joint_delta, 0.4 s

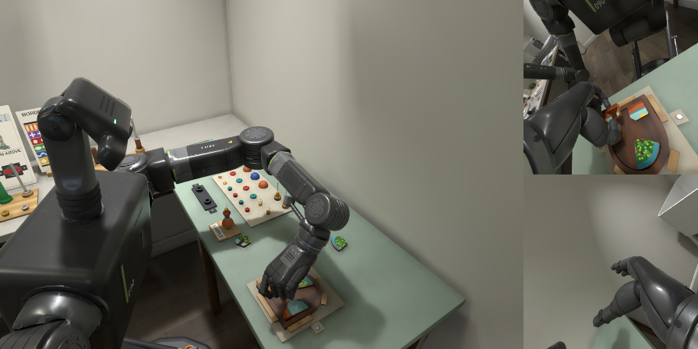R joints 25 24 36 130 -113 67 -103, 477 -326 258, 55 83 9, 83 -56 0, 96, tips 15 -12 123, 21 106 124, 4 106 125, -13 107 122, -28 104 102. L joints 103 19 -93 87 130 -83 -84, 411 -7 58, 1 -1 -100, 85 52 1, 15, tips 17 -26 107, 17 -66 108, 6 -45 63, -10 -42 56, -22 -42 51. Torso joints 186. Base. Camera 357 -440 678, 3 83 -56, 100 -5 -2

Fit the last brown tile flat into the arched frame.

R500500500500501500499500 L468486483488479515487485t498497498i501506498m500500500r500500500l500500500 B500500500
